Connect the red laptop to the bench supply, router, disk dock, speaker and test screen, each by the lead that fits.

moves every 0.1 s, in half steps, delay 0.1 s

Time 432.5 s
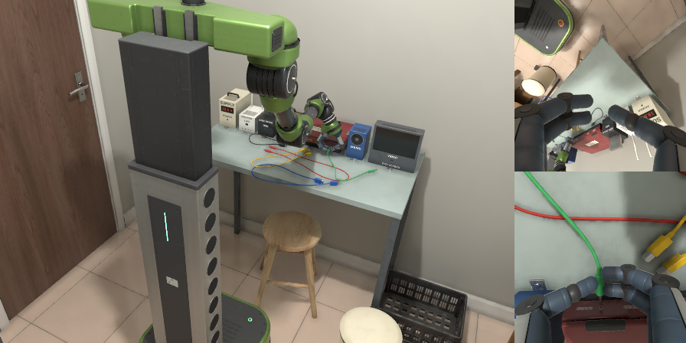C532 R582741686501600506408499539004t500489628i512510631m488510631e533679609 L424689696530595507478500598018t500518629i512483630m488483630e411700617

R507498511
R507496511
R507498511
R506498513
R508496515t500506497i500495497
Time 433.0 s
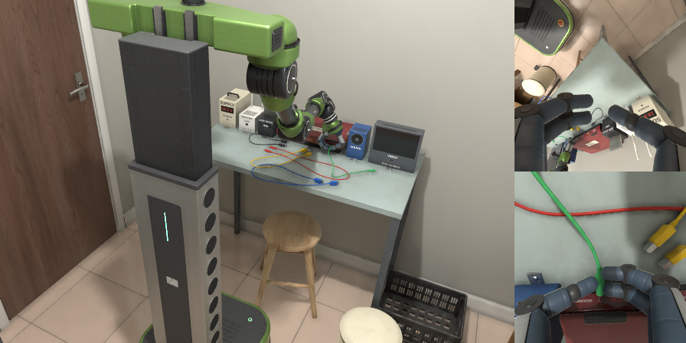C532 R584741688502600506408499539004t500489628i512510631m488510631e534676612 L424689696530595507478500598018t500518629i512483630m488483630e411700617

Rt500507496i500494497m500494497
R506498508t500508495i500493496m500493496
hold
hold
hold
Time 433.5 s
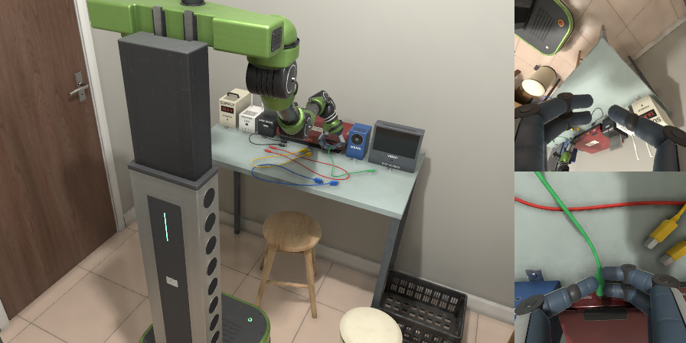C532 R584741689502600506408499539003t500489628i512510630m488510630e535674614 L424689695530595507478500598018t500518629i512483630m488483630e411700617

Rt500509494i500491495m500491495
Rt500515489i500486491m500487492
R506498513t500517487i500485490m500485491
R511498518
R513496523t500514490i500486491
R515496526t500512493i500487493m500488493
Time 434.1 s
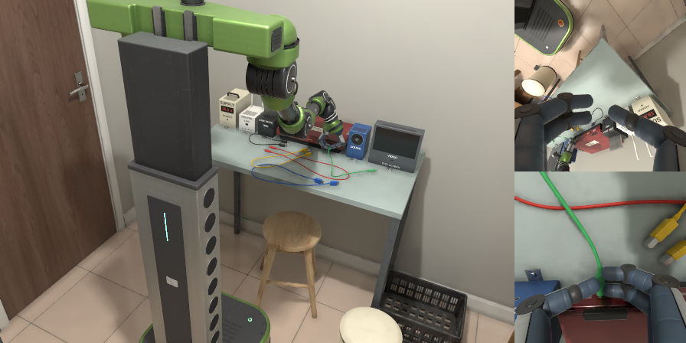C532 R584741690501600505408499539001t500491626i512510630m488509630e535673615 L424689695530595507478500598018t500518629i512483630m488483630e411700617

R512498521m500487492
R509496518t500510494i500488493m500488493
R505498510t500508496i500490495m500490495
R501498503t500506498i500492496m500492496
R499498497
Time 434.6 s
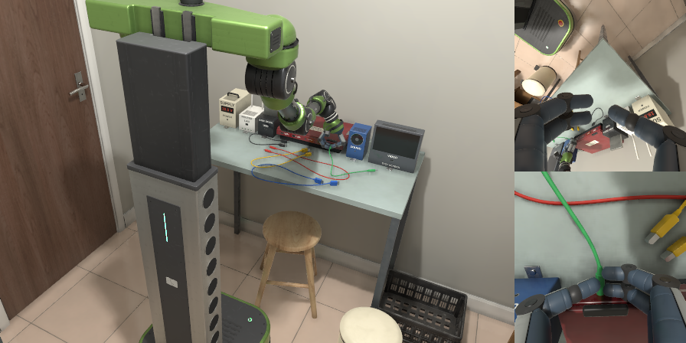C532 R585741691502600506408499539002t500491626i512510630m488510631e536671616 L423689695530595507478500598018t500518629i512483630m488483630e411700617

R497498495
R497498495
hold
Rt500507496
hold
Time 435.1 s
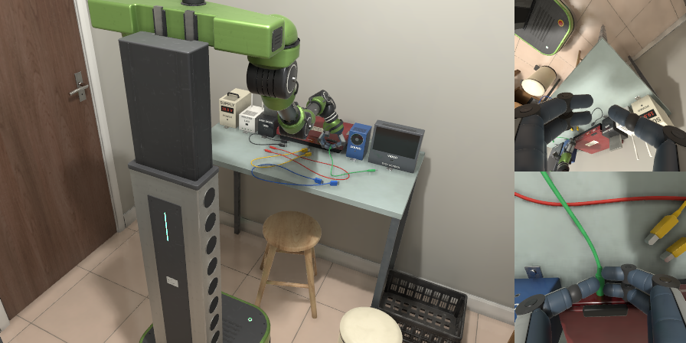C532 R585741691502600506408499538002t500491627i512510631m488510631e535674614 L424689696530595507478500598018t500518629i512483630m488483630e411700617

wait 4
R497500495
hold
hold
Rt500507497
Rt500504499i500495497m500494497
Rt500501500i500497498m500496498
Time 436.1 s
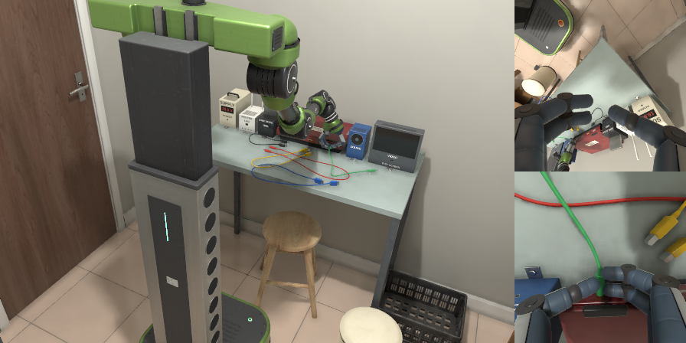C532 R585741690502600506408499539002t500491627i512510631m488510631e535674614 L424689696530595507478500598018t500518629i512483630m488483630e411700617

Rt500501500m500497498
R499500496t500499501i500500499m500500499
Rt500495501i500504499m500504499
Rt500492502i500507500m500507500
Ri500507501m500507500
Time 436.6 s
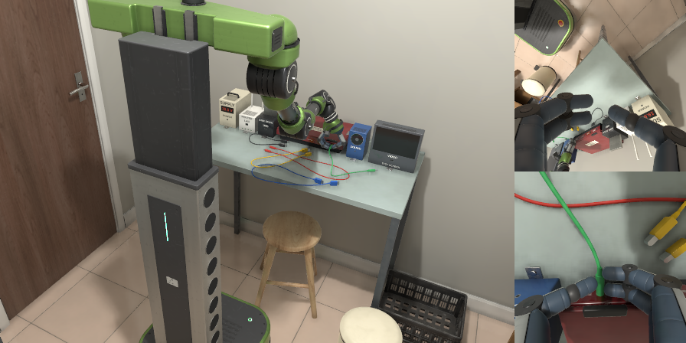C532 R585741690502600506408499539008t500487628i512512630m488512630e535674614 L424689696530595507478500598018t500518629i512483630m488483630e411700617

Rt500495501i500505501
R500496500t500498500i500502500
hold
R499492497
R496474488
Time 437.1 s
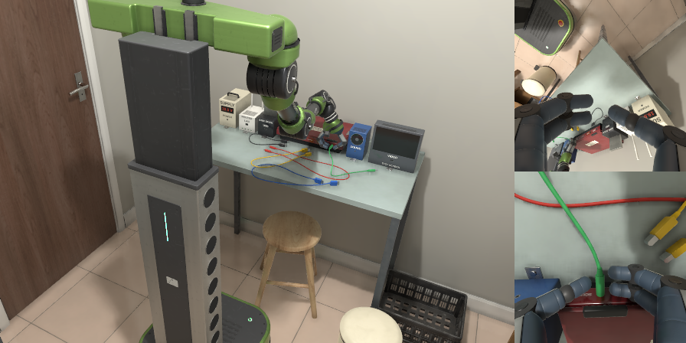C532 R585740690502600506408499539020t500481630i512518631m488518631e535674614 L424689696530595507478500598018t500518629i512483630m488483630e411700617

R490450478
R488422473
R486404472
R486400472
R487412475
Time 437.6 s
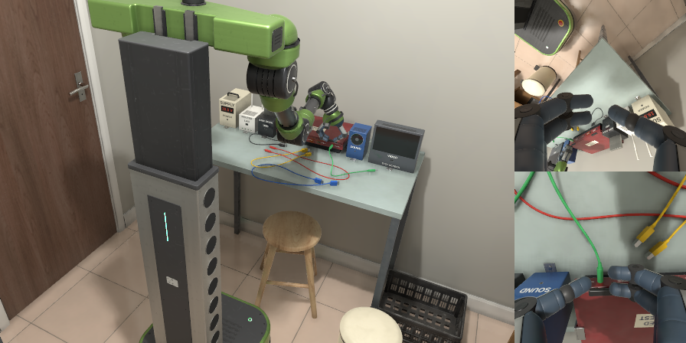C532 R583727686502600506408499539020t500481629i512518630m488518631e533678610 L424689696530595507478500598018t500518629i512483630m488483630e411700617

R492442480
hold
hold
hold
hold
hold
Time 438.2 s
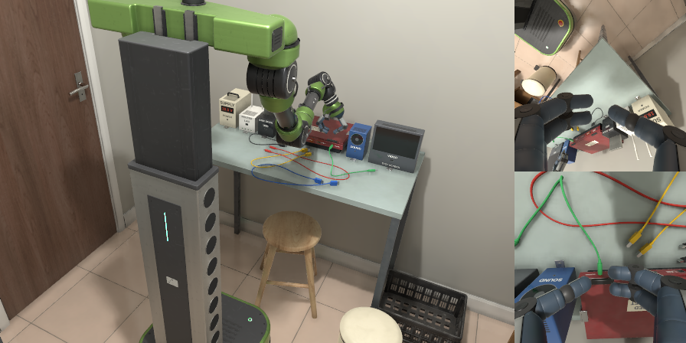C532 R581718684502600506408499539020t500481629i512518630m488518631e532680608 L424689696530595507478500598018t500518629i512483630m488483630e411700617

hold
hold
R501498498
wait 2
R501504498 L501504498
R501516498e501516503 L499516497e499518502
R499534497e501534503 L499534497e501536503
R499548497e501548503 L499548497e501550504
R498548499e501550504 L501548498e500552506
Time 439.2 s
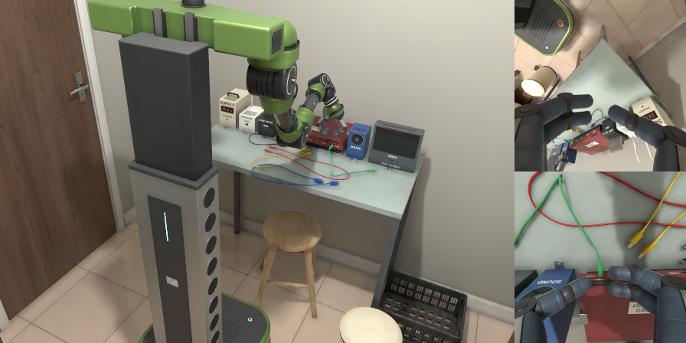C532 R582720684502600506408499539020t500481629i512518630m488518631e533682608 L424692695530595507478500598018t500518629i512483630m488483630e411702616

R500536500e501538504 L501536498e501540504
hold
hold
hold
R523500480500508500500t500498500i500503500m500503500
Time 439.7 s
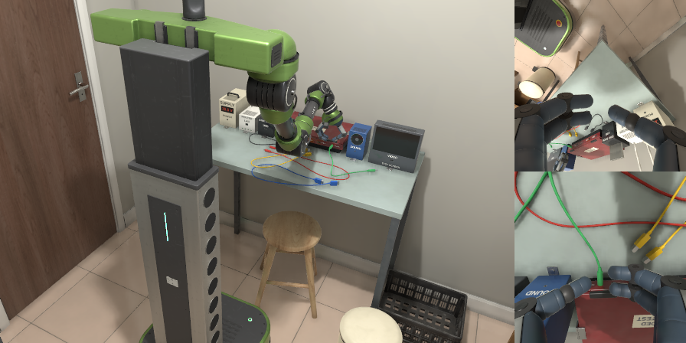C532 R582727684502600506408499539020t500481629i512518630m488518631e533689609 L424699696530595507478500598018t500518629i512483630m488483630e411710617

R550502464500518500500t500497500i500504500
R579504446500530500500t500497500m500503500
R595506434500536500500
R606506427498540499500
R609506424498542499500
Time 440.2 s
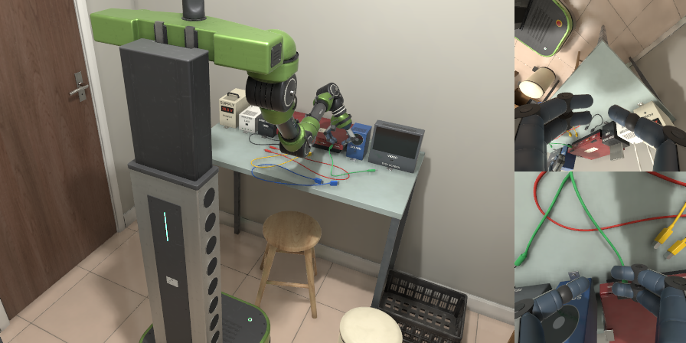C532 R593728677502600506414499551026t500478630i512521631m488521631e538689607 L424699696530595507478500598018t500518629i512483630m488483630e411710617

R609506424498542499500
R608506426500542500500
R603522431500542500500
R592540438498540499500
R563556455498532499500
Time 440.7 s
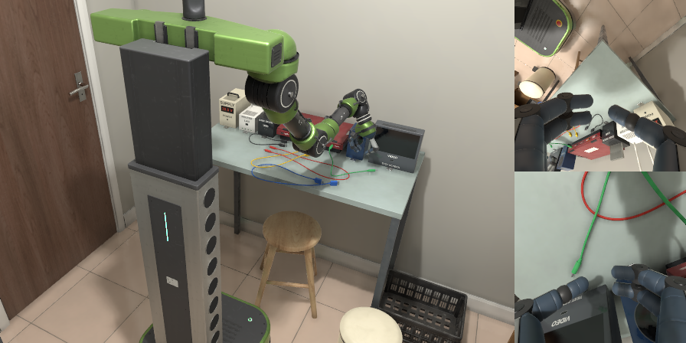C532 R616730661503600504434499575027t500477630i512521631m488521631e550685604 L424699696530595507478500598018t500518629i512483630m488483630e411710617

R533558475499520497500
R510542489501510498500
hold
hold
hold
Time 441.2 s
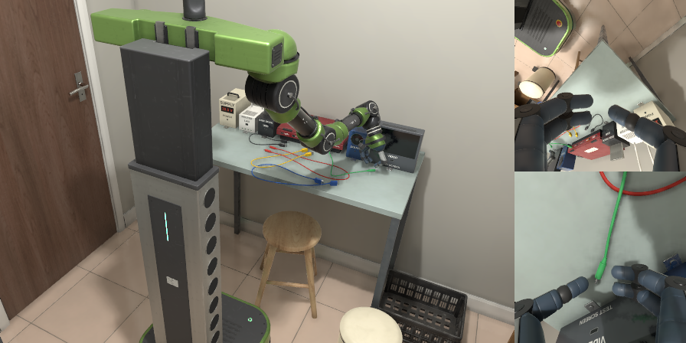C532 R624740656504600503446500584027t500477630i512521631m488521631e555682604 L424699696530595507478500598018t500518629i512483630m488483630e411710617

hold
R500510500500496500500t500499500i500501500m500501500
R499522502500494500500
R499530504500490500500
R497532503500490500500
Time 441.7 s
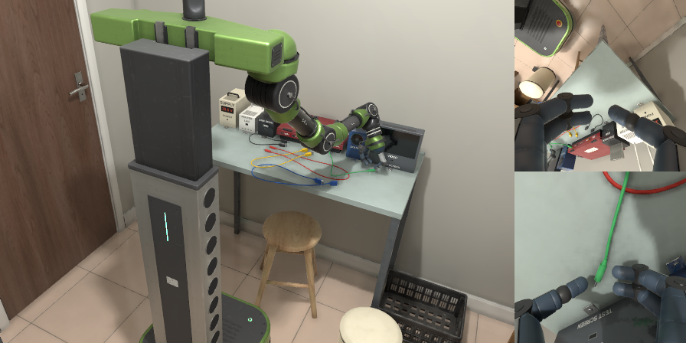C532 R624743656504600503444500583028t500477630i512522631m488522631e555682604 L424699695530595507478500598018t500518629i512483630m488483630e411710617

R497532501
R498532499
R498526499
R499520497
hold
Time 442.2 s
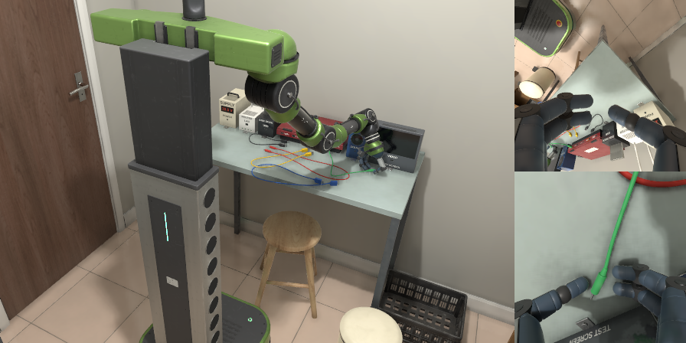C532 R625749656504600503441500581028t500477629i512522631m488522631e555681604 L424699695530595507478500598018t500518629i512483630m488483630e411710617

Rt500503501i500496500m500495500
Rt500504501
Ri500496501m500495500
Rt500503501i500496500m500495499
Rt500503502i500496501m500495500
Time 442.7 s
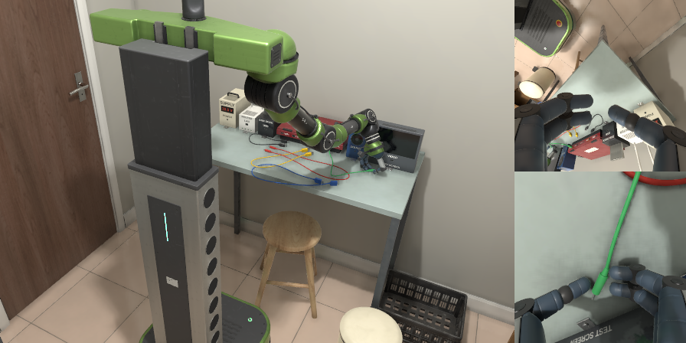C532 R625749656505600503441501581021t500480628i512519630m488518631e556681605 L424699695530595507478500598018t500518629i512483630m488483630e411710617

Rt500503502i500496501m500495500
Rt500503501i500496500m500495500
Rt500504501i500495500m500495500
Ri500495500m500495500
Rt500504501i500495500m500495500
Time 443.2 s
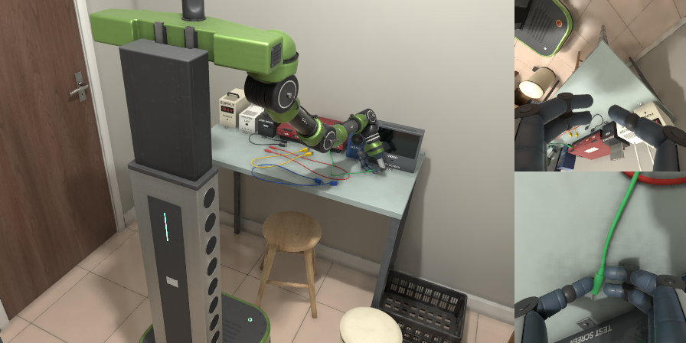C532 R625749656505600503441501581010t500484628i512513630m488510631e556681605 L424699695530595507478500598018t500518629i512483630m488483630e411710617

Rt500498501i500501500m500495500
Rt500501499i500499499m500498498
Rt500505497i500496498m500497497
Rt500508496i500494497m500496496
hold
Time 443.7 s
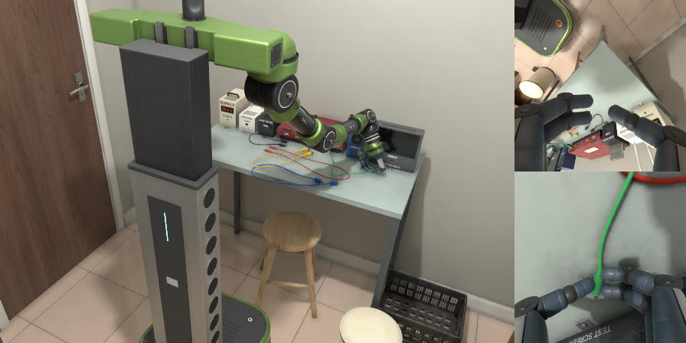C532 R625749656505600503441500581006t500485627i512511629m488506630e555681605 L424699695530595507478500598018t500518629i512483630m488483630e411710617

R495500496
R496492494t500506498i500495499
R496484494
R496476494
R496468494
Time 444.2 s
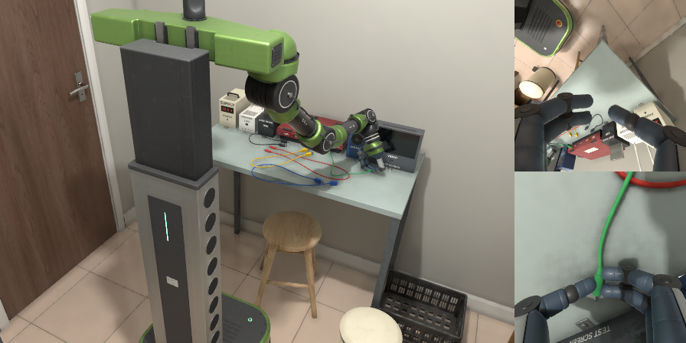C532 R624748656504600503441500581004t500487627i512510630m488507629e555682604 L424699696530595507478500598018t500518629i512483630m488483630e411710617

R496466492t500507497i500494497m500494498
R496464492
R498468493
R497476495
hold
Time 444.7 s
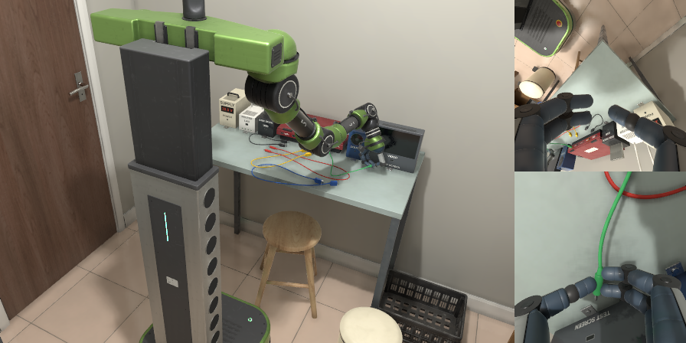C532 R624742655504600503441500581004t500487628i512510630m488507630e554684603 L424699695530595507478500598018t500518629i512483630m488483630e411710617

hold
hold
R486480504500486500500
R467462510500472500500
R441454519502456501500
R419460524503446499500
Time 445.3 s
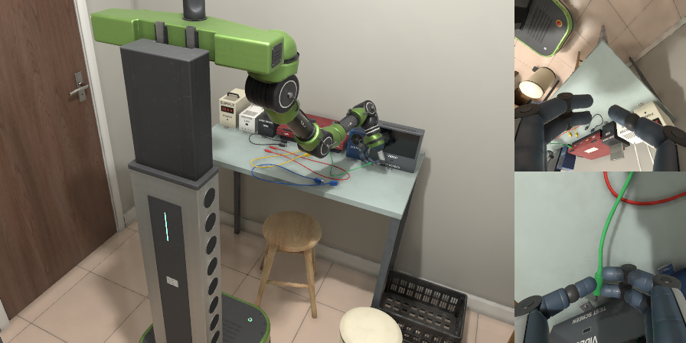C532 R622738656504600503436500577004t500487628i512510630m488507630e552686602 L424699696530595507478500598018t500518629i512483630m488483630e411710617

R403478531503438499500
R403498540502436501500
R433524552502436501500
R470544560502442501500
R502542558502458501500
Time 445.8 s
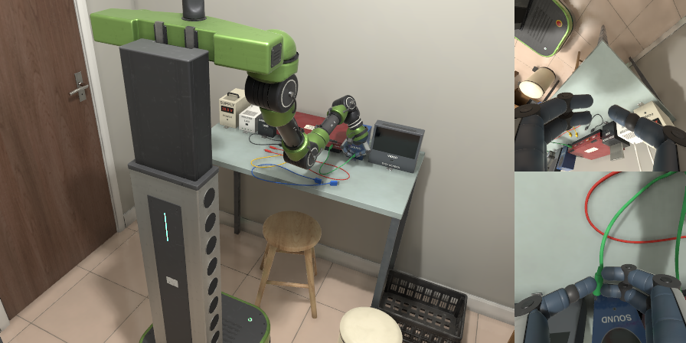C532 R604735664502600506410499543004t500487628i512510630m488507630e540694597 L424699695530595507478500598018t500518629i512483630m488483630e411710617

R513528549502474501500
R513510530
R506502513
hold
hold
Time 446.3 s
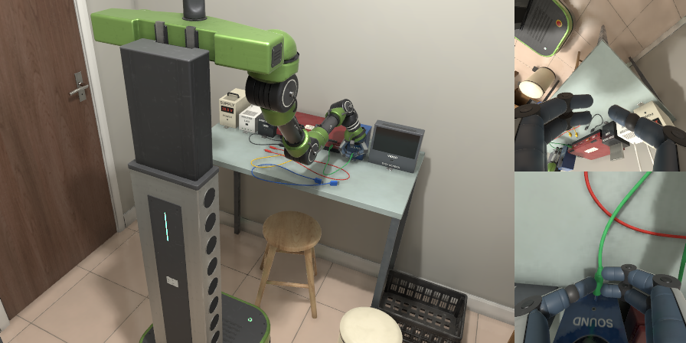C532 R605741673500600507403499524004t500487628i512510630m488507630e541692601 L424699696530595507478500598018t500518629i512483630m488483630e411710617

hold
hold
R502500501502500501500
R504500506
R508498509
R508498513
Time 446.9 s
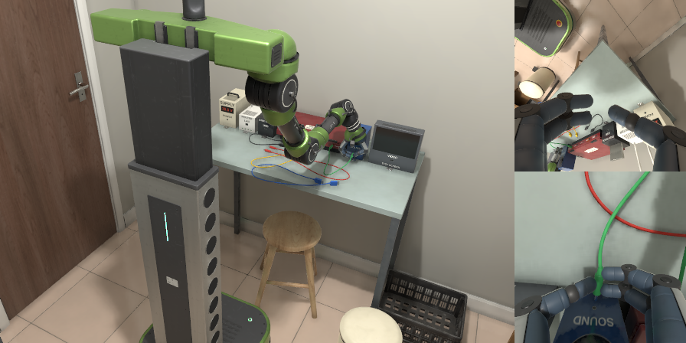C532 R606741673500600507403498524004t500487628i512510630m488507630e541692601 L424699696530595507478500598018t500518629i512483630m488483630e411710617

R506498513
R504498512
R506496513
R506494513
R506496513
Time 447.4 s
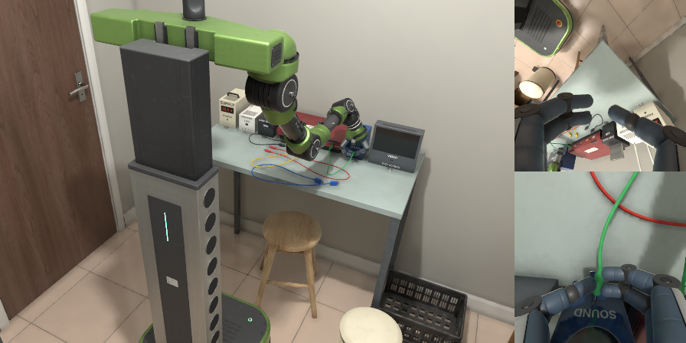C532 R607741676500600508403498524004t500487628i512510630m488507630e543689604 L424699696530595507478500598018t500518629i512483630m488483630e411710617

R506496513
R507496511
Rt500507496i500493497m500493496
R503498505
hold
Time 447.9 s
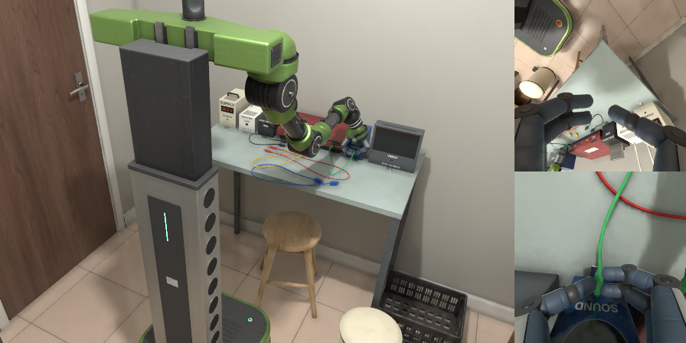C532 R608741678500600507403498524004t500487628i512510630m488507631e544687605 L424699695530595507478500598018t500518629i512483630m488483630e411710617

hold
Rt500509495i500491496m500491495
Rt500515490i500487492m500487491
R506498513t500517488i500485491m500485490
R510498520i500484491
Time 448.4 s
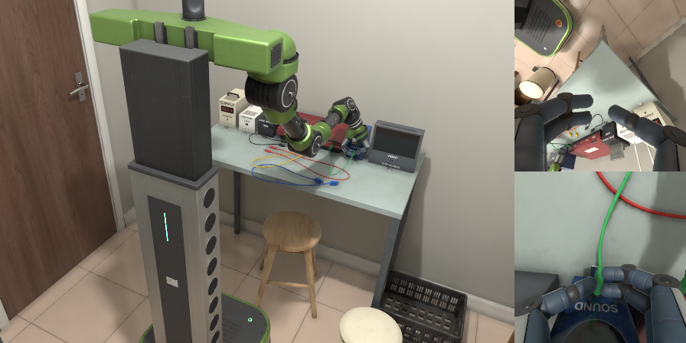C532 R608741678500600507403498524003t500488627i512510630m488506630e544687606 L424699695530595507478500598018t500518629i512483630m488483630e411710617

R513496525t500515490i500485491
R514496528t500514491
Rt500514490
hold
R505496510
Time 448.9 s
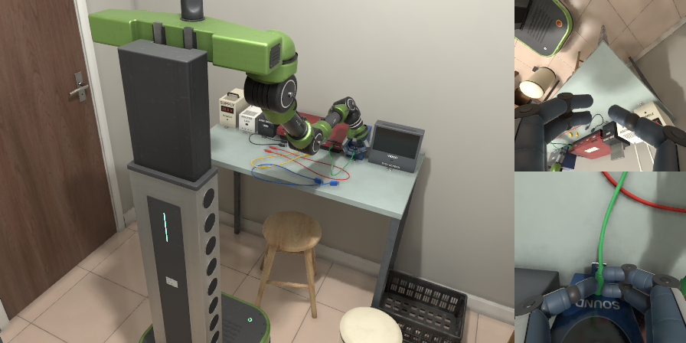C532 R609741679501600508403499525002t500490626i512510630m488507630e545685607 L424699695530595507479500598018t500518629i512483630m488483630e411710617

R502496501
R499496496
R496496494
R496496494
hold
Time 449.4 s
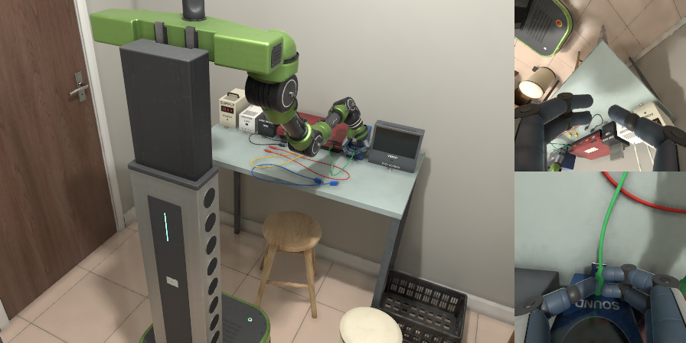C532 R609741679501600509403499524002t500490626i512510630m488507630e544687606 L424699696530595507478500598018t500518629i512483630m488483630e411710617

Rt500515490i500484491
hold
hold
R499498497i500485491
R499494497t500511493i500490494m500491493
R496476492t500500499i500500498m500502498
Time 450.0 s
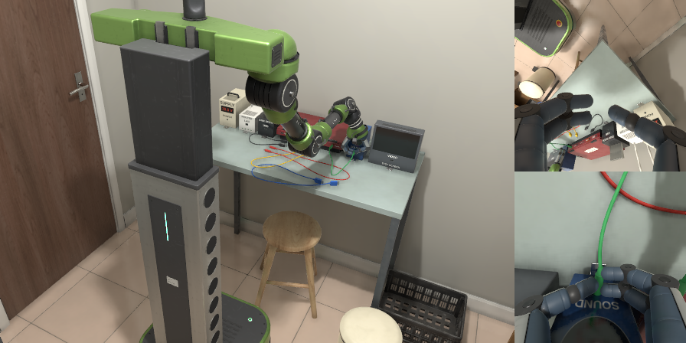C532 R609741679500600508403498524001t500489626i512509630m488506631e544687606 L424699696530595507478500598018t500518629i512483630m488483630e411710617

R497454484498502499500t500496503i500504500m500507500
R500438466498520499500t500496503i500505500m500507500
R511436449500540500500i500504501m500506501
R522452432500556500500
R534468421498564499500m500501500
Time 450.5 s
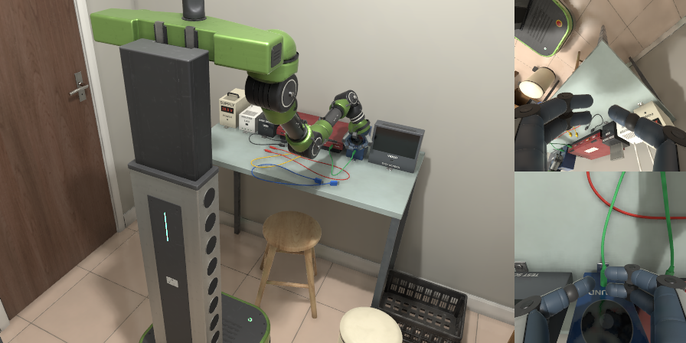C532 R609731673502600508407499537011t500485629i512514630m488514631e544688604 L424699695530595507478500598018t500518629i512483630m488483630e411710617

R540480416498566499500
R543484415498566499500
R540486423498562499500
R535488432498554499500
R521492454497536501500
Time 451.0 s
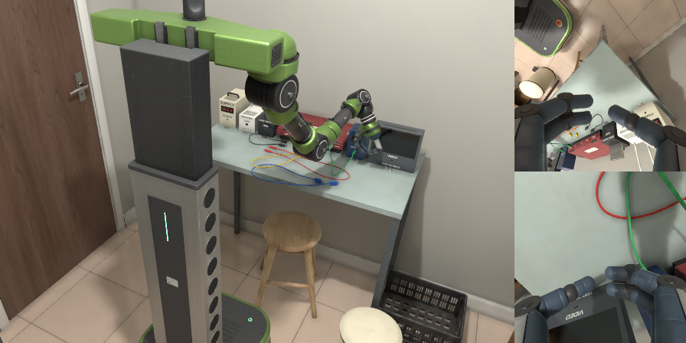C532 R617727658505600506431499573012t500485629i512514630m488514631e549688601 L424699696530595507478500598018t500518629i512483630m488483630e411710617

R510494476
hold
R499498497
hold
hold
B500503500
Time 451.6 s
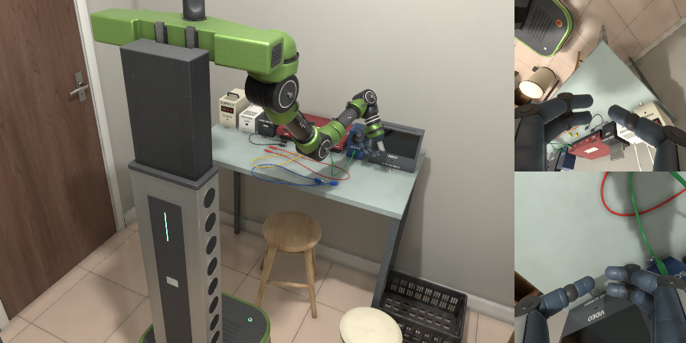C532 R620726652505600504444500583012t500485629i512514630m488514631e551687600 L424699696530595507478500598018t500518629i512483630m488483630e411710617

B501511500
B503521500
B505532499
B507543499
B508551499
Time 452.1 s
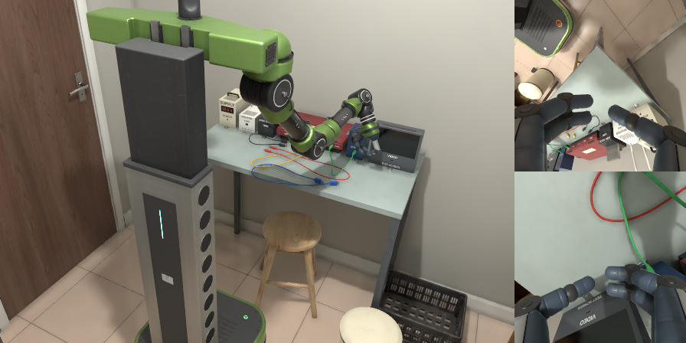C532 R614727656505600504444499583012t500485629i512514630m488514631e544687605 L418698700530595507479500598018t500518629i512483630m488483630e404710621

B508557500
B509562500
B510565499
B510566499
B509564499
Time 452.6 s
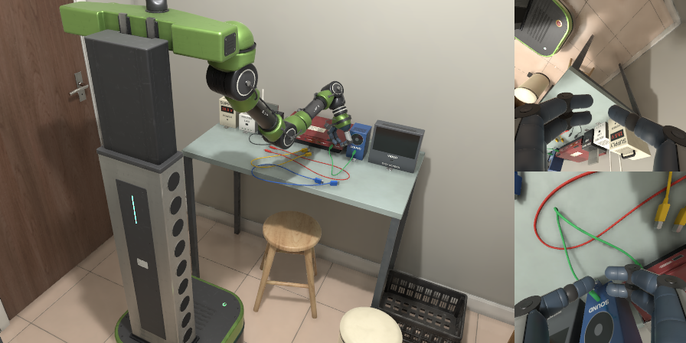C532 R588726674505600504444500583012t500485629i512514630m488514631e519687623 L392699718530595507479500598018t500518629i512483630m488483630e378710640

B509561499
B508556499
B507549499
B506540500
B505530500
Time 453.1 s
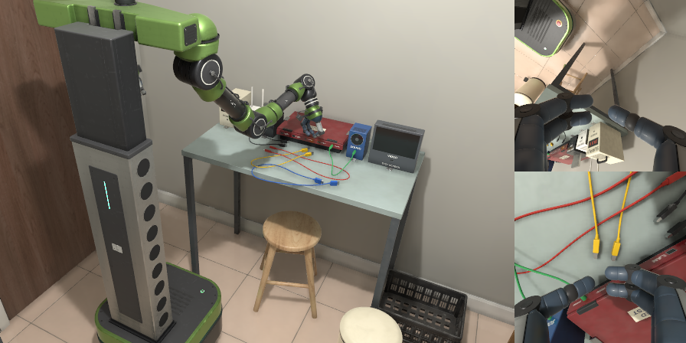C532 R561726692506600504444500583012t500485629i512514630m488514631e492687640 L365699737531595506479500598018t500518629i512483630m488483630e352710658

B503520500
hold
hold
hold
hold
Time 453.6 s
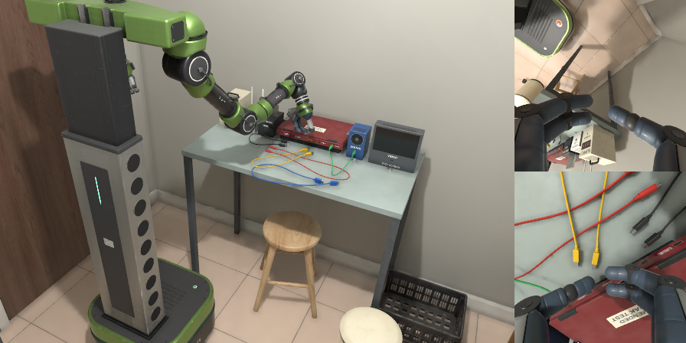C532 R553726698506600504444500583012t500485629i512514630m488514631e485687646 L358699742531595506479500598018t500518629i512483630m488483630e345710663

hold
hold
hold
hold
hold
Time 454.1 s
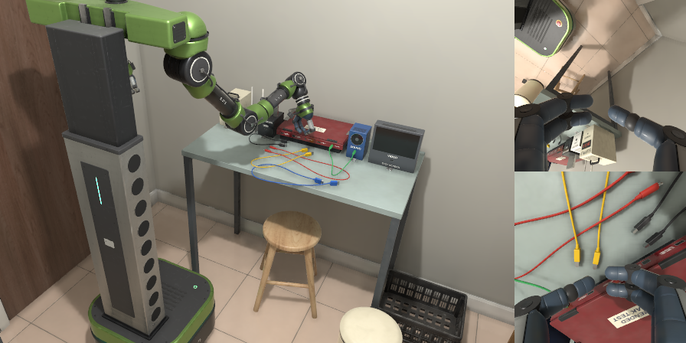C532 R554726697505600504444500583012t500485629i512514630m488514631e485687646 L358699742530595506479500598018t500518629i512483630m488483630e345710663

R502530494
R502558492
R501578492
R502572492501502498500
R502548494
